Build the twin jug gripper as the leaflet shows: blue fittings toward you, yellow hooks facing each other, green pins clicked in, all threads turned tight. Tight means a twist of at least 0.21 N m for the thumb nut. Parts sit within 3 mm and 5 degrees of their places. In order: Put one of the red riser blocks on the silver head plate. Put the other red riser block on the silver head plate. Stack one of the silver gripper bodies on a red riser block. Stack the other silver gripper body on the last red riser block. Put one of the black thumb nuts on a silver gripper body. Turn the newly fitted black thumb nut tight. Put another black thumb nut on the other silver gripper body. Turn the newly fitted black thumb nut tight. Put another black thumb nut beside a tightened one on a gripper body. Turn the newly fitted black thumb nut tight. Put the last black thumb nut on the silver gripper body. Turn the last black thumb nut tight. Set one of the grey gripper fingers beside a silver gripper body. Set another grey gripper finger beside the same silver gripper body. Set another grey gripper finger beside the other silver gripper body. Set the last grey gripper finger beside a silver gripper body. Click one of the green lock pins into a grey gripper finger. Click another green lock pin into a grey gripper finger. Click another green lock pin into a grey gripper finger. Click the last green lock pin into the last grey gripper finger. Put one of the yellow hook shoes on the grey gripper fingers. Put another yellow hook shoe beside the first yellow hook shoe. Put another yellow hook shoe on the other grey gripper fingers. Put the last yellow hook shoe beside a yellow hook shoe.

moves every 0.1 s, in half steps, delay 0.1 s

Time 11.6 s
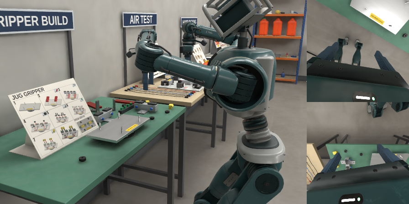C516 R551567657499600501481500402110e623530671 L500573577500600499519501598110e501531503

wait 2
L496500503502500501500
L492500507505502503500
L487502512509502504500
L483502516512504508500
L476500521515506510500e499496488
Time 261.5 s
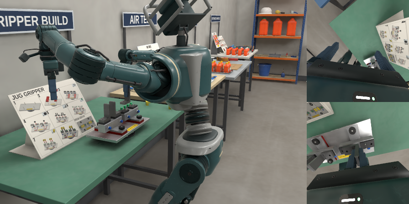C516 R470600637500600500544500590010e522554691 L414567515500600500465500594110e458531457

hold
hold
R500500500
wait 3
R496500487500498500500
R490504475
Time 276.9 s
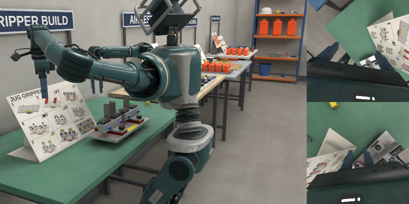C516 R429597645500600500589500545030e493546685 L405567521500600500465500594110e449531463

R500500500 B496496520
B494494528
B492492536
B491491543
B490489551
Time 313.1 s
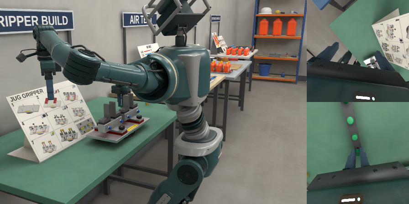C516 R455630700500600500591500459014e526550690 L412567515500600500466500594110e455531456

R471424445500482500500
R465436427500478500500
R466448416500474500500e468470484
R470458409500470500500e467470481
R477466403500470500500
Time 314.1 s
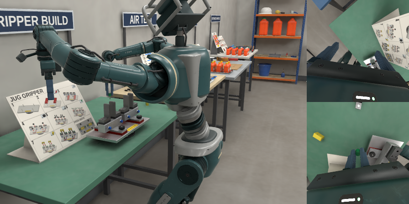C516 R444604661500600500600500501014e514536683 L412567515500600500466500594110e455532456

R512488396498466499500
R520492398498468499500
R528496400500468500500
R533498403499468502500e471484472
R537500409498470499500
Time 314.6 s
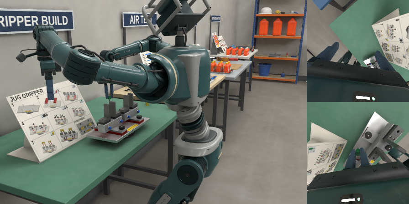C516 R447601631500600501594500534014e506534677 L412567515500600500466500594110e455532456

R538502420498474499500
R536506433498478499500
R532506449500482500500
R526508462500488500500
R517508475500492500500
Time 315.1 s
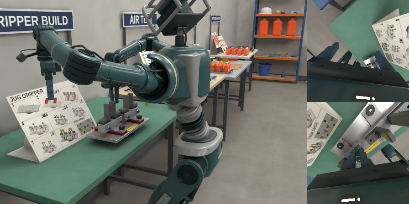C516 R457602611500600500584500555014e499531671 L412567515500600500466500594110e455531456

R511508487
R504504496498498499500
R501502498
hold
hold
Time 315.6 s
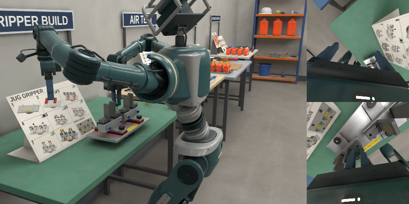C516 R459603607500600500581500558014e498532670 L412567515500600500466500594110e455531456

hold
R499506502502500501500
R496512503503500504500
R497514501503500504500
R499510502
R500510500
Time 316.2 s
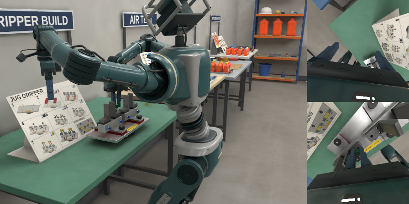C516 R459606607499600501581501558014e498532669 L412567515500600500466500594110e455531456

R500510500
R500510500
R499508502
hold
hold
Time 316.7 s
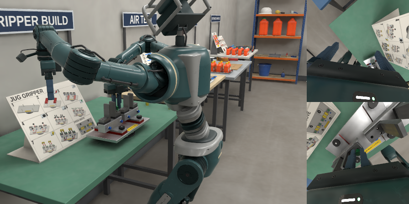C516 R459608607499600501581500558014e497533669 L412567515500600500466500594110e455531456

hold
R500510500
R500516500
R500520500
R500516500
R500516500
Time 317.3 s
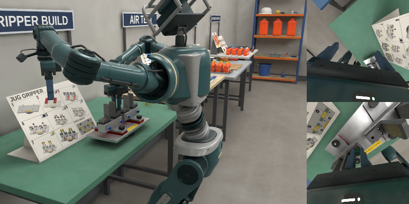C516 R459610607498600501581501558014e497534669 L412567515500600500466500594110e455531456

R500520500
R500520500
R500516500
R500516500
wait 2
R500508500
R500500500
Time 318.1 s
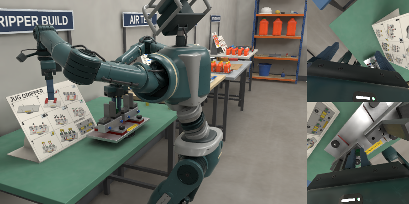C516 R459611607498600501581501558014e497535669 L413567515500600500466500594110e455531456

R500498500
hold
hold
hold
R500498500500500500512
hold
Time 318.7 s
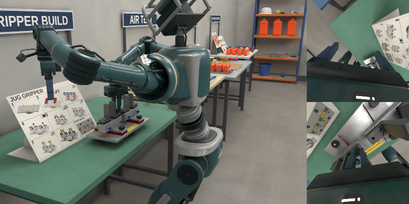C516 R459611607499600501581501558014e497535669 L412567515500600500466500594110e455531456

R500498500
hold
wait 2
R500484500
R500464500
R500438504500502500500
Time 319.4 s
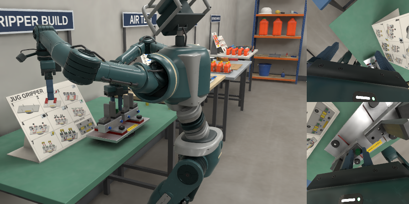C516 R459609607499600501581500558026e497535669 L412567515500600500466500594110e455531456

R500420513500504500504
R499414538500510500500
R498418562500518500500e551462528
R498432580501524498500
R499448591499526497500
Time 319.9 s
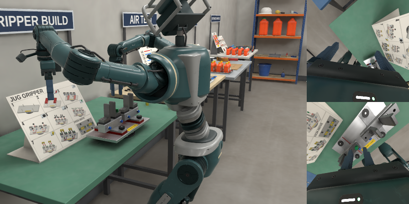C516 R459589615498600501586501551030e505525674 L412567515500600500466500594110e455531456

R497464599498530499500
R496474606500532500500
R497486608501532498500
R497494608501532498500
R497502608500532500500
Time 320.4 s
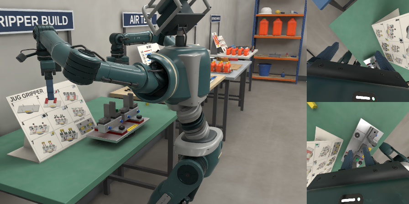C516 R458580642500600501597500526030e521525684 L412567515500600500466500594110e455531456

R497510608500532500500e539512520
R496518606500532500500
R496524606502532501500
R497534604501530498500
R497542599500530500500
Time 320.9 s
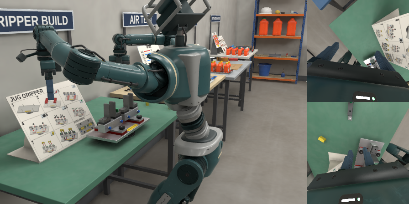C516 R458582668500600500600500499030e531530689 L412567515500600500466500594110e455531456

R497552595500528500500
R497560590502528501500
R497570581502524501500
R497580572500522500500
R498588562500518500500
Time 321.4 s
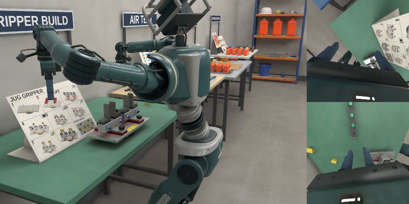C516 R458597695500600500596500471030e533538691 L412567515500600500466500594110e455531456

R498590548502516501500e485528499
R499586533502510501500e483526498
R498576521500506500500e486530497
R498564513500504500500
R499550506
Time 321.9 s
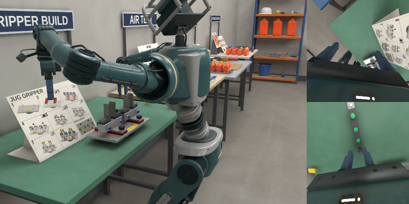C516 R458620707501600500592499460030e529546691 L412567515500600500466500594110e455531456

R499534502
R500520500
R500510500
hold
hold
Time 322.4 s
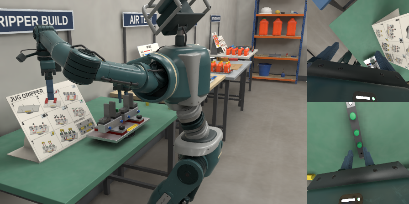C516 R457628708500600500591500459030e527550691 L412567515500600500466500594110e455531456

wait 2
R507506504500502500500
R515514505
R515524505
R507528504
R501528503
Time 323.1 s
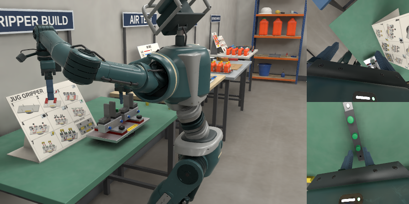C516 R460631709500600500591500459030e528551691 L412567515500600500466500594110e455531456

R500522500
R500514500
R500510500
hold
hold
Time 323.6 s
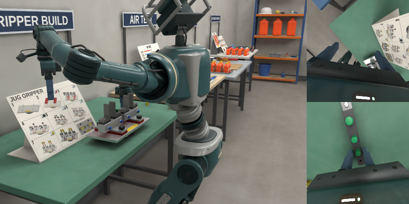C516 R460636709500600500591500459030e527554691 L412567515500600500466500594110e455531456

R500500500500500500470
hold
hold
hold
hold
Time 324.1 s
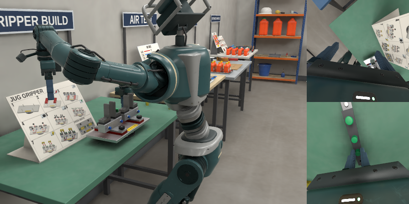C516 R460637709500600500591499459015e527554691 L412567515500600500466500594110e455531456

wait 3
R500482500
R500462500
R499436497
R498418490500496500500
R497414465500488500500
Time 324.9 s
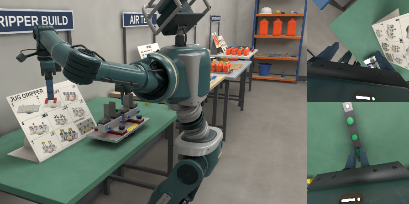C516 R460631709500600500591500459014e529551692 L412567515500600500466500594110e455531456

R496422437500478500500
R491434415500470500500
R491444406500468500500e496468496
R491454402498466499500e490470493
R490460399498464499500
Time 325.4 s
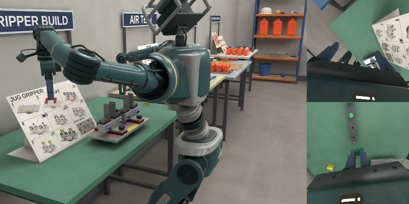C516 R458610692500600501598501478014e533542692 L412567515500600500466500594110e455531456

R489464396498464499500
R489466396500464500500
R489468396500464500500
R489470396498464499500
R490472394498464499500e456476476
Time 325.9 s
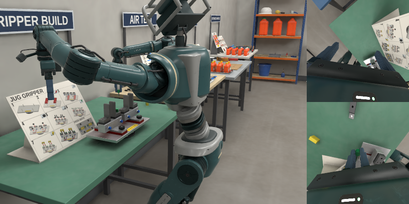C516 R455600665500600501599500511014e526536689 L412567515500600500466500594110e455531456

R490474394500462500500e452474471
R490474394499462502500e449478468
R490476394497464501500
R488478394498464499500
R488478394500462500500
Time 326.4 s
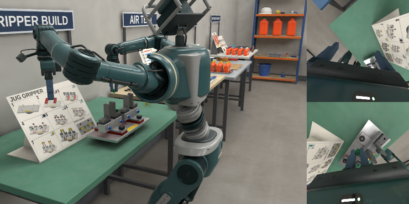C516 R452593639500600500591500541014e513530681 L412567515500600500466500594110e455531456

R488480394500462500500
R488482394497464501500
R488484394497464501500
R488484394499462502500
R488486394500462500500
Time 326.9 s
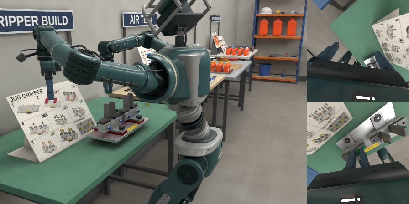C516 R449588608500600500570500572014e497527666 L412567515500600500466500594110e455531456

R490490394500464500500
R490504403497468501500
R491522419497472501500
R495548453499482502500e477518462
R499566484500494500500
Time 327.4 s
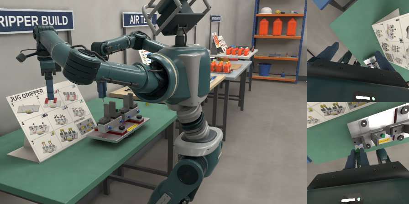C516 R446588581500600500544500590014e484528646 L412567515500600500466500594110e455531456

R500564500
R499552502
R500536500
R500522500
R500508500
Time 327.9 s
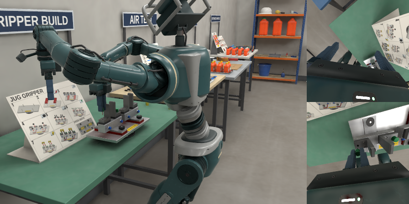C516 R446601579501600500541500591014e481534644 L412567515500600500466500594110e455531456

hold
R502500501
hold
hold
hold
R499506502501500503500
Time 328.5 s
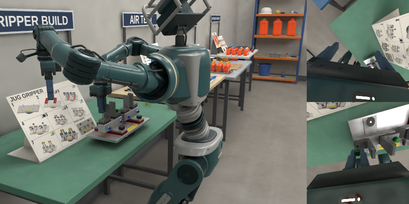C516 R446603579500600500541500591014e481535644 L412567515500600500466500594110e455531456

R499512502503500504500
R499514502503500504500
R498512499
R500510500
R500510500
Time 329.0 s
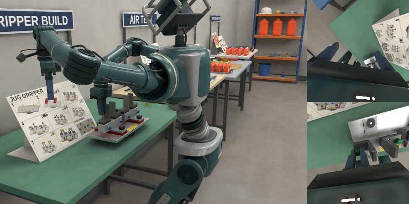C516 R445606579498600502541499591014e481535644 L412567515500600500466500594110e455531456

R500510500
R500510500
hold
hold
hold
R499510502
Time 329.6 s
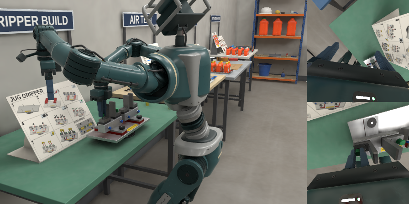C516 R446608579498600501541500591014e481536644 L412567515500600500466500594110e455531456

R500516500
R500518500
R500516500
R500516500
R500518500
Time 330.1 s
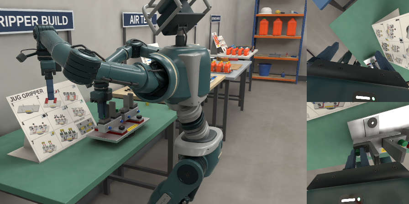C516 R445610579498600501541500591014e480537644 L412567515500600500466500594110e455531456

R500520500
R500520500
hold
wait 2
R500506500
R500498500
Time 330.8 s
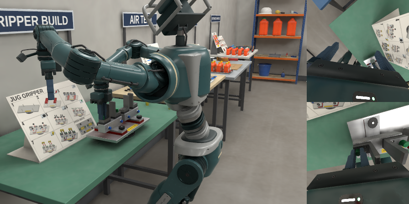C516 R445611579498600501541500591014e480538644 L413567515500600500466500594110e455531456

hold
R500496500
hold
hold
R500496500500500500512
hold
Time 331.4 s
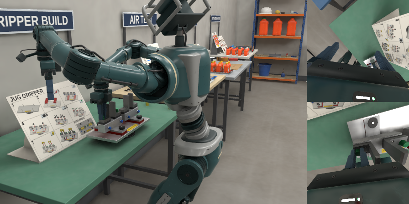C516 R445611579498600501541499591014e480538644 L412567515500600500466500594110e455531456

hold
hold
hold
hold
R500484500
R500462500
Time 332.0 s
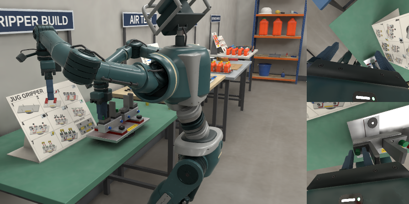C516 R445611579498600501541499591026e480538644 L412567515500600500466500594110e455531456

R500434500
R501416507500502500504
R504418533500510500500
R506434564500520500500
R511458590500530500500
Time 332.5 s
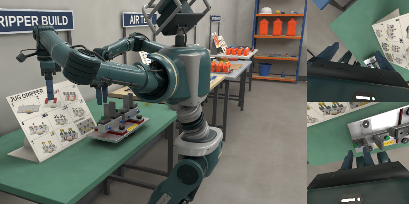C516 R446594582498600501544500590030e484529647 L412567515500600500466500594110e455531456

R512478605501534498500
R512490609499536497500
R512494609501536498500
R512496611501536498500
R512500611501536498500
